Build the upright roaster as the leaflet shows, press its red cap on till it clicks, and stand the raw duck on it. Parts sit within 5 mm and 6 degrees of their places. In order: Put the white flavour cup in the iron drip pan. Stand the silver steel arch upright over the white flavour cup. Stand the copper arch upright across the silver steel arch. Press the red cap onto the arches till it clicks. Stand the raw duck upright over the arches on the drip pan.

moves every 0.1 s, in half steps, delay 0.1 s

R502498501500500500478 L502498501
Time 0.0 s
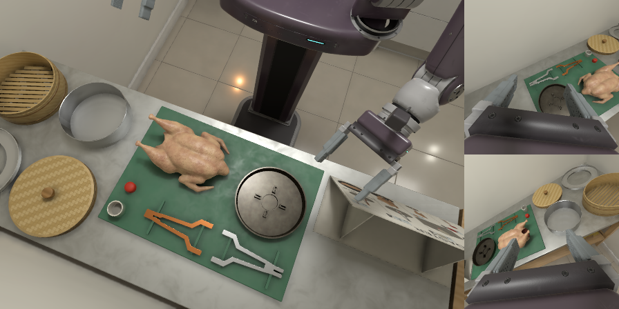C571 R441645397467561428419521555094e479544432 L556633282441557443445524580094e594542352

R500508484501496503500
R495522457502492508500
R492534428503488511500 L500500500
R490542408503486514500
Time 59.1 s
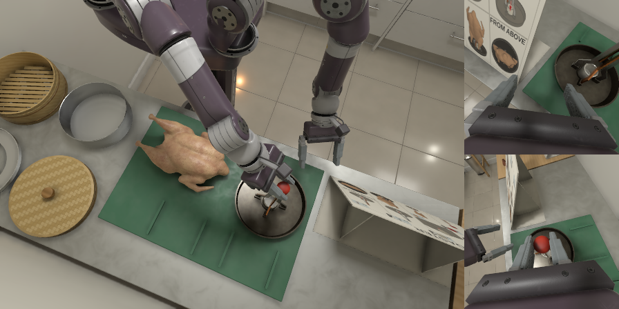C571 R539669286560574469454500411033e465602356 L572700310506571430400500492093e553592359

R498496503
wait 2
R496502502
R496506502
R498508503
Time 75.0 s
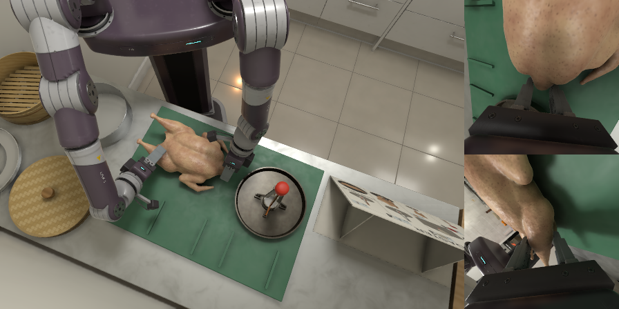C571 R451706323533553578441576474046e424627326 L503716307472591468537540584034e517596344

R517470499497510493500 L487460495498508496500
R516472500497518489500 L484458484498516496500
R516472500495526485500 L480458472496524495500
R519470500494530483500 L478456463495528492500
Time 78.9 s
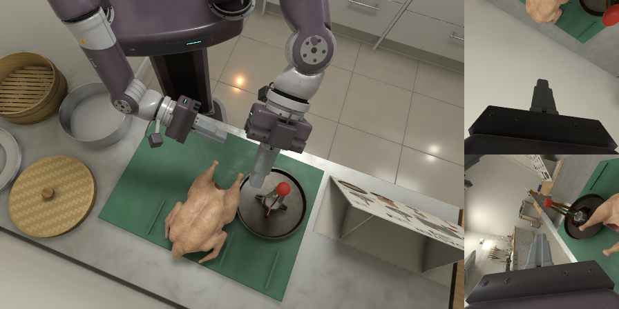C571 R502657315590531470459580457000e431581364 L515623278470564429595524481000e516550376

B501513475
B502520462
B503525450
B504530440
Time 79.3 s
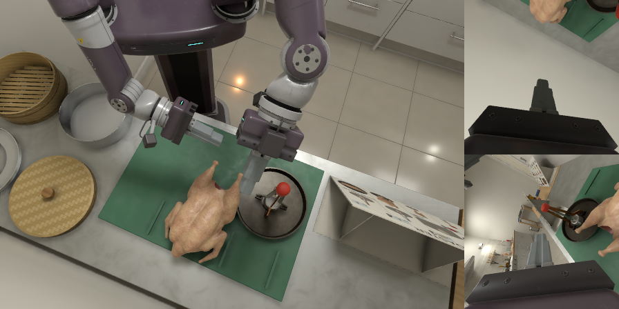C571 R498657311588530462455580461000e433581367 L508623274464564432593523472000e519550370

B504534432
B505537426
B506538422
B506539422
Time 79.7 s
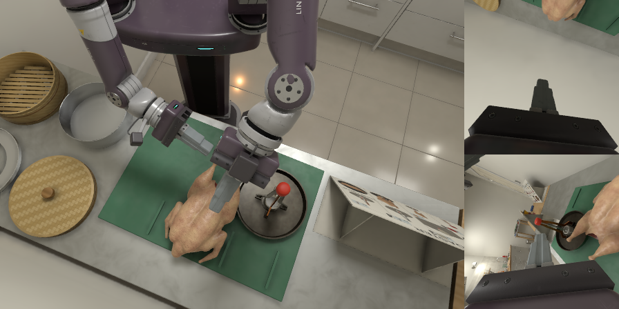C571 R491657305578530445448580470000e438581373 L493623266451564441586524454000e523550358

B505538424
B505536428
B504533434
B504529442
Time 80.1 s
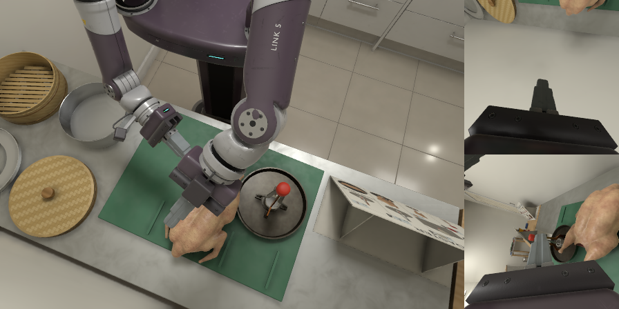C571 R481657300564531430443580483000e444581378 L475623261439564453573524436000e524550345

B503524451
B502518463
B501512476
B501506489
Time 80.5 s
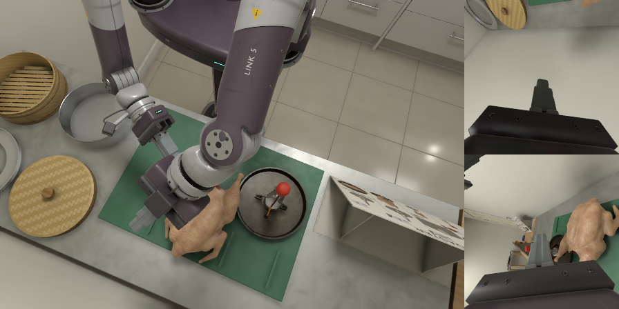C571 R475657298554531422441580490000e448581380 L463623260433564461564524427000e523550338

hold
hold
hold
hold
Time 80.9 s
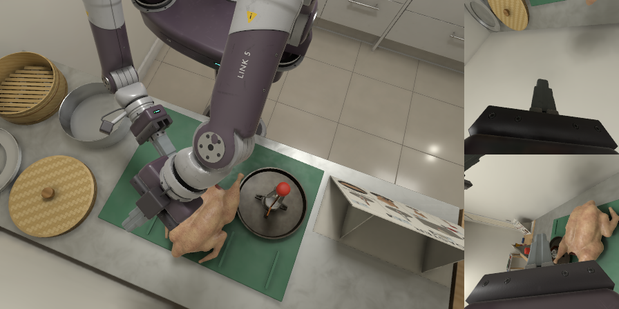C571 R474657298553530421441580491000e448581380 L462623261433564462564524426000e523550338

hold
R503510502513496494540 L505528496507502500540
R504524505528490489540 L509560489517504499540
R504540505541484482540 L514588480524504496540
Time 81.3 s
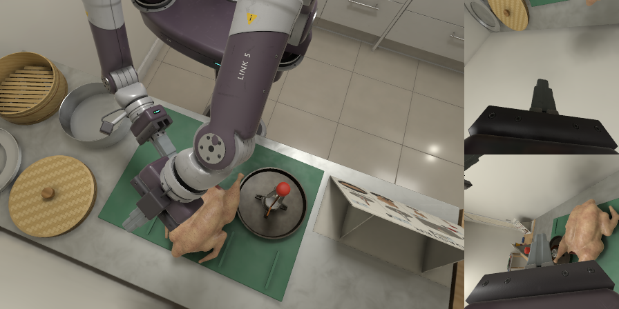C571 R475659298556534424443582495018e447581377 L463627260433565465563526427015e522553333

R503556507549482480525 L517604475528504491527
R503564511555480479500 L521614473533502487500
R502566515556480477500 L524618472534502483500
R501566522557480478500 L527618474533500480500
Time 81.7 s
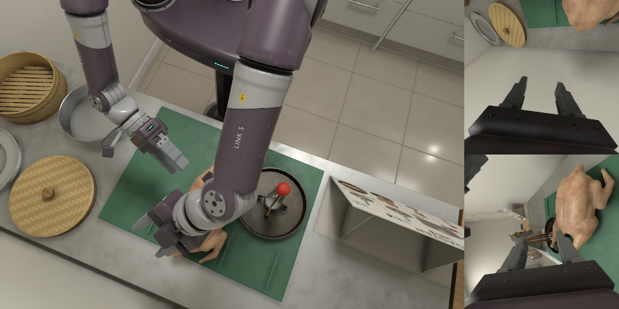C571 R476671299571548448455587519058e441586364 L467650254437576483563538432057e520567315

R498566527557480478500 L527618474532500475500
R496566530556480477500 L527618474530498469500
R493566531556480477500 L525616473528496465500
R498560531549482480500 L519606481522496467500
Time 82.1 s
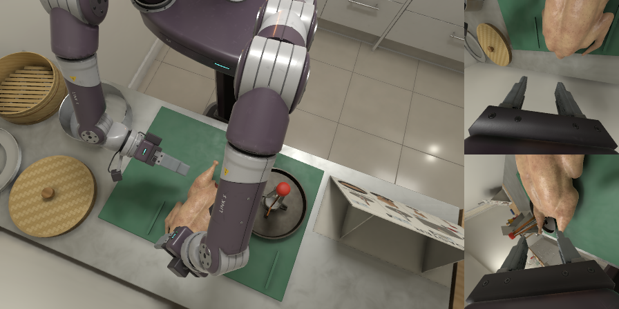C571 R475685304585549481465580549058e435602352 L472675248453588503571540442057e516591301

R507552527540486484500 L512594488516496473500
R522544518521492492500 L498574499507498485500
R534538509 L490554505
R526522504500500500500 L491526507
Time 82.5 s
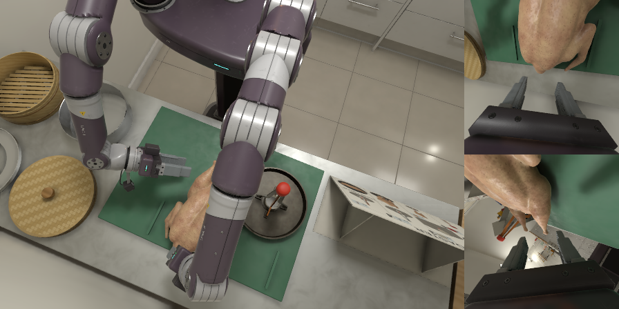C571 R478696308590544500466569564058e436615347 L474694245468594512578533447057e512609297

L497506505
hold
hold
hold
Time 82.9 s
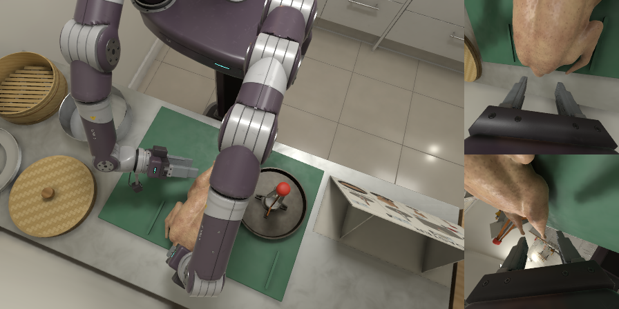C571 R480698308590544500467569564058e436616347 L473697246468594511578533447057e512609297

hold
hold
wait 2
R498498503 L498496503
hold
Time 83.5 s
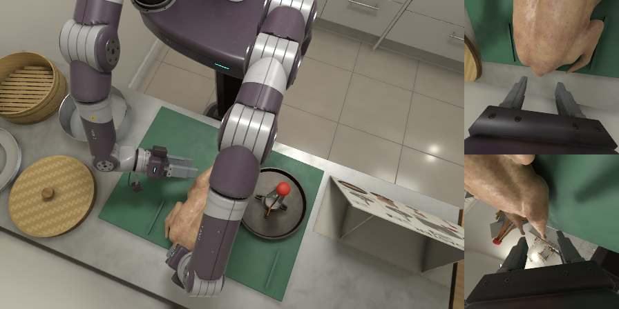C571 R480698308590544500467569564058e436616347 L473697246468594511578533447057e511609297

hold
hold
R512506500500502496500 L493508508501502498500
R523512497500504493500 L486522512
R531518495499504490500 L480534514501502498500
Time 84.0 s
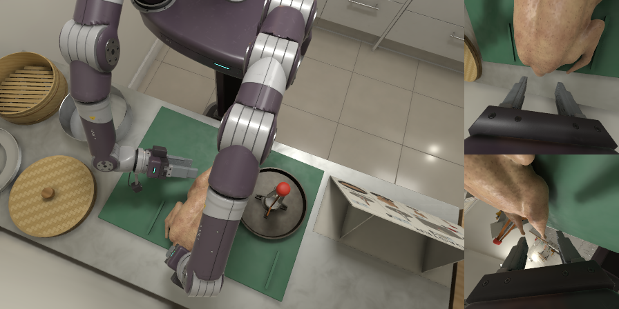C571 R481699308591542499469570564058e437619346 L472698246468594512578533446057e510612297

R535520496498504492500 L477538514501502498500
R540518499 L480542514500502500500
R542516500501502498500 L484542511
R537514501 L488536509
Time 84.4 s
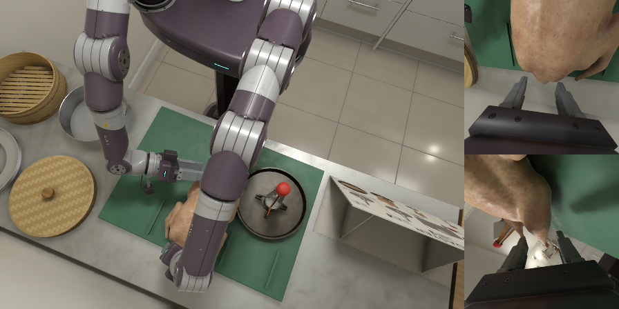C571 R489703307593538497473572564058e442624345 L468707248469594513577533446057e507620297

R529510501 L490530508
R521506503 L491522507
R515504502 L494514506
L497506505
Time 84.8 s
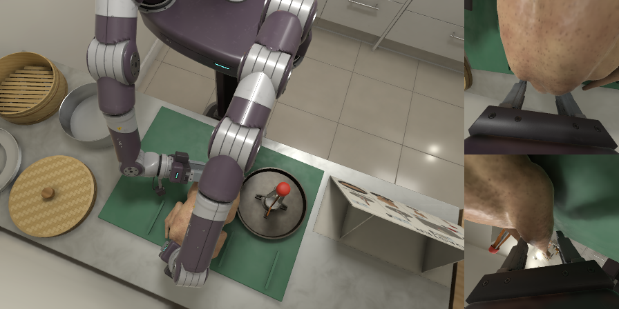C571 R495706306593537497473571565058e445626345 L466713249469594513577533446057e506626298

hold
hold
hold
R501498503498500499460 L501496503500500500460
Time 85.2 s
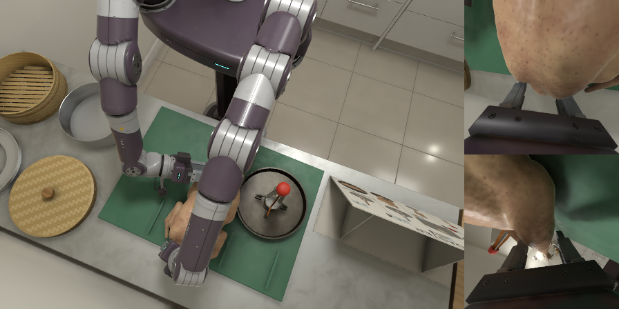C571 R496706306593537497473571565058e445626345 L465714249469594513577533446057e506626298

R501498503498500499460 L501496503500500500460
R500498504500500500460 L500498504500500500460
R499498502500500500490 L500498507500500500490
R497496501500500500490 L501496505500500500490
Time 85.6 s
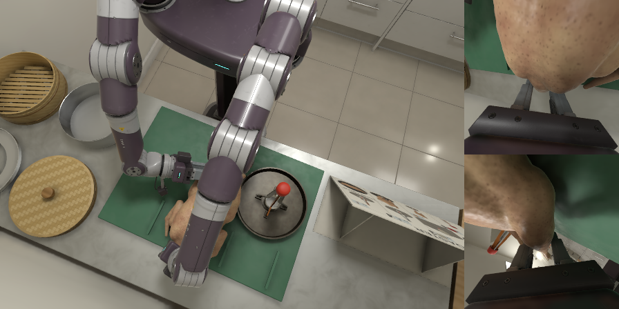C571 R496706307593537497474571565036e445626345 L465714249469594513577533446034e506626298

R498496499499500502490 L501498505500502500490
R498496499 L501498505500502500490
hold
hold
hold
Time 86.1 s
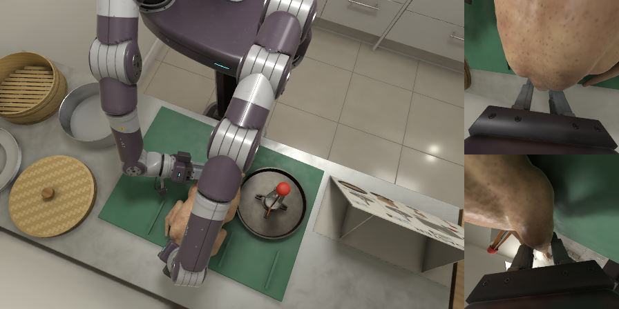C571 R496706307593537497473571565036e445626345 L465714249469594513577533445033e506626298

hold
R500500500496500502500 L503492507498500503500
R500502500492500505500 L504482509494500506500
R502500501488502509500 L504470512490500508500
R502502501484502511500 L507462516488500509500
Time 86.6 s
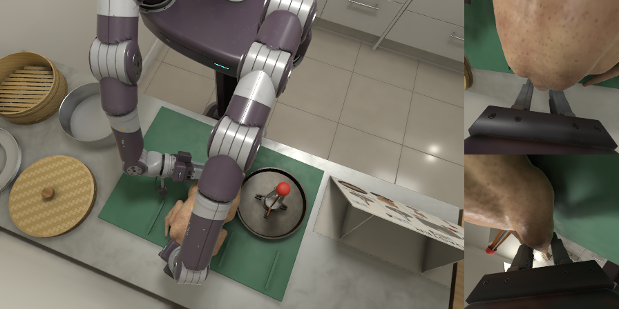C571 R496707307592539496471573562035e446624346 L465712249466594509576533444033e507618298

R502502501483500513500 L509454517487502511500
R500500500485500514500 L510452518487502513500
R501500498486502515500 L509454520489502514500
R499500497485504514500 L509456520490502513500
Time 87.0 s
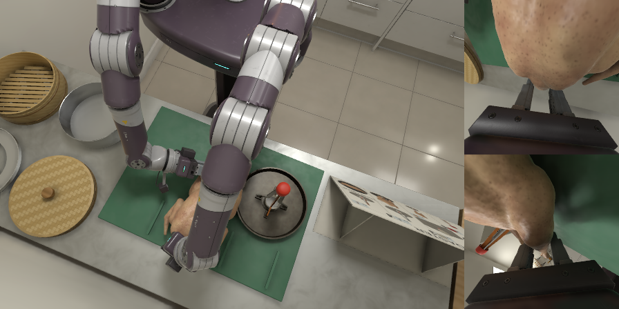C571 R497708309588548492464576554035e449619347 L466704250457590498573534440032e510603299

R497498498485504514500 L508456521488500512500
R497498498485502514500 L510456522489500514500
R498496496484502516500 L512456523489502514500
R498496496484504516500 L511458525490502513490
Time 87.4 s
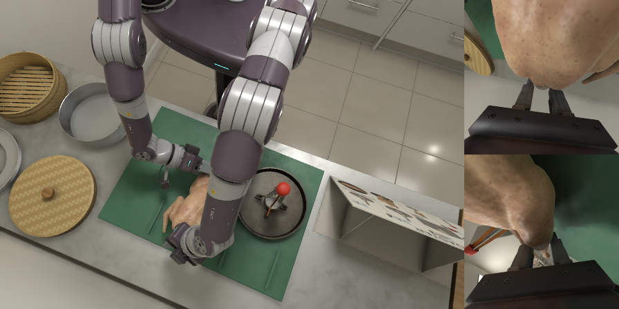C571 R498709310582555486456577546035e451614349 L468696252448584488569534436032e513594302

R496496495487504513500 L510464522491502511500
R496496495489502510500 L508472521495502509500
L506482517
R492494493 L503492514502502501500
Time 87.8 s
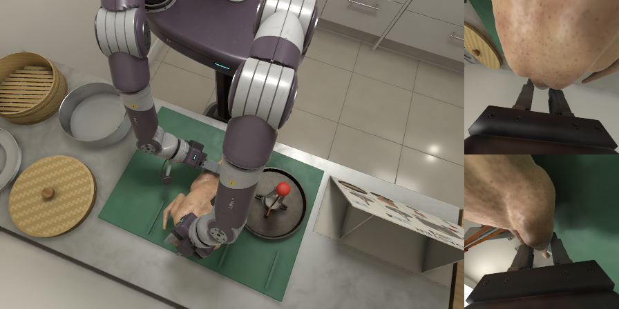C571 R499709310577561480449577539035e453611351 L469690254441579483566534433031e516589305

L500496512502502501500
hold
L502496513
hold
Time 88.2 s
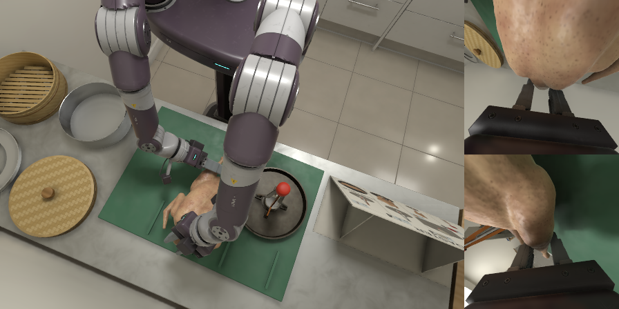C571 R499709310577561480449577539035e453611351 L469690254441579482566534434031e516589305

hold
hold
R494494494495504504500 L504488516498504503500
R494496494490504508500 L507478520495504509500
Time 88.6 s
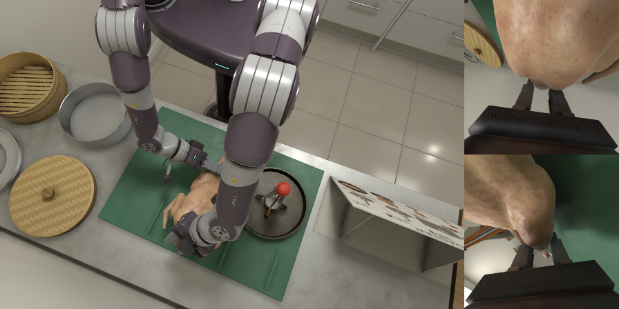C571 R499710310576561480449577539035e454611351 L469689254441578482566534433031e516588305

R493498496486502512500 L511466525490504513500
R493498496482502515500 L512460531486504515500
R491498495478502517500 L514454534483502517500e524468522
R489498496475502518500 L515450537480502518500e524468522
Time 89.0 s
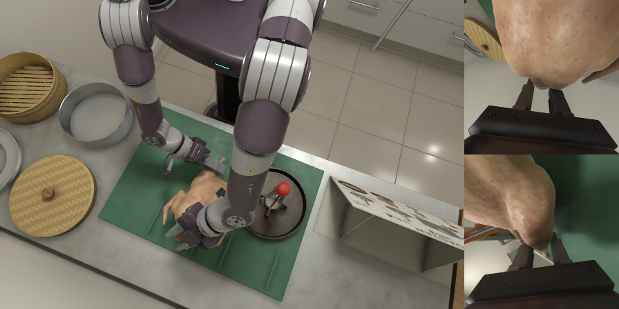C571 R498711311569566472441575530035e456609355 L471681258432569473562533429031e520583310

R486496496474500517500 L516448540478500517500
R484492495472498516500 L515446541476498516500
R484486492472498516500 L512444542476496516500
R482482491470498515500 L512444542475496515490
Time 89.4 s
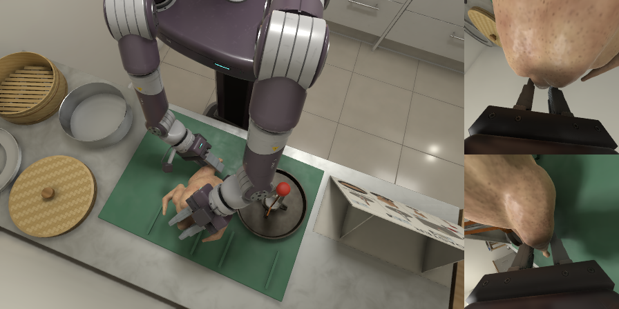C571 R495712311561569461431570516034e457608360 L474670264425553461559527424029e524577316

R480478490470496515500 L513446545475496515500
R478476487468494514500 L510448546475496515500
R474476485467494513500 L506450548476496513490
R473474484467494513500 L503452549476496513500
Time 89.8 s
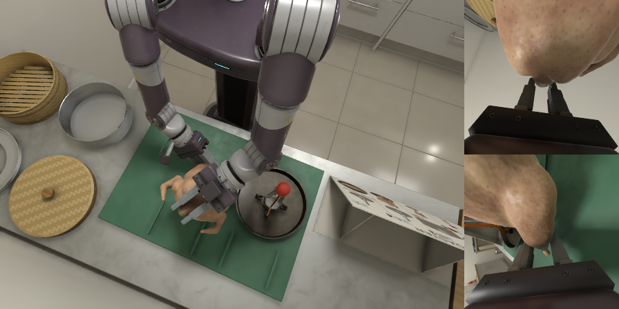C571 R491711311555567450423563501035e457608365 L476659271422536448560518422027e526573323

R469470481467494513500e486494508 L501454549477496514500
R467468480467494513500e482492499 L499456548476496513500
R465466477468492511500e480492495 L496460549476496513500
R463466476468492511500e478494494 L493462550476496513500
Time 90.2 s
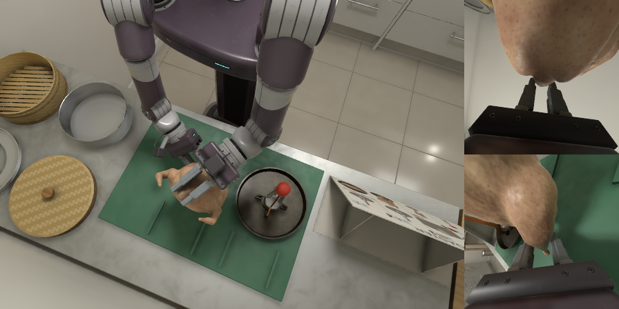C571 R484709309551562440417554485035e454608366 L476650279422516439562509422026e525573328

R463464476468494511500e477492488 L492466549477498512500
R465464477471494510500e477494488 L489472545480498509500
R471466478475494506500 L489480538484498507490
R476468481481494505500 L490486532490498505500
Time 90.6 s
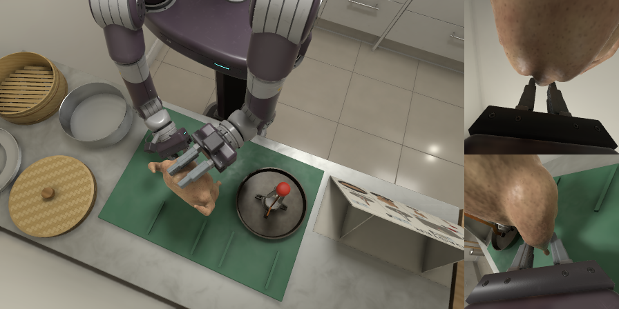C571 R477706307549555433414544473035e449608365 L475643286424500435565501424025e522575331

R486470485485498502500 L495494525496502502500
hold
L500504512503502499500
R500476488493498500500
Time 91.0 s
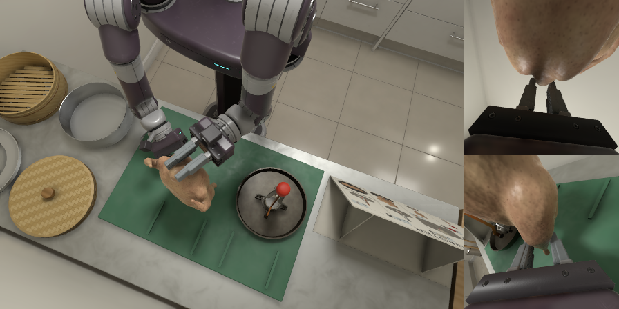C571 R475706306549554431414542471035e448608365 L474641288425496434566500425024e521575332

hold
hold
hold
R502462489 L498492511
R502446489 L498476511504502498500
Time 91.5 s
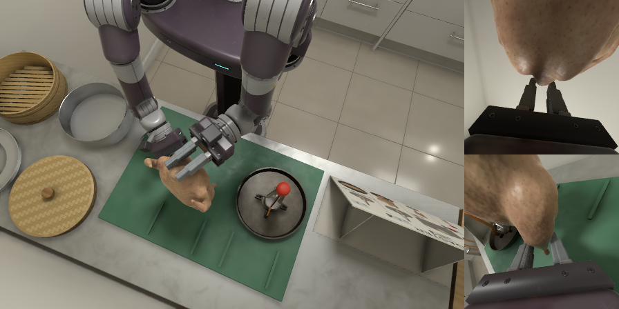C571 R475706306549554431414542471035e448607365 L474641288425496434566500425024e521575333

R501420491 L498462511506502494500
R500410493 L497452510508504491504
R503398488 L497442510513504487500
R507390481 L500434507516502481500
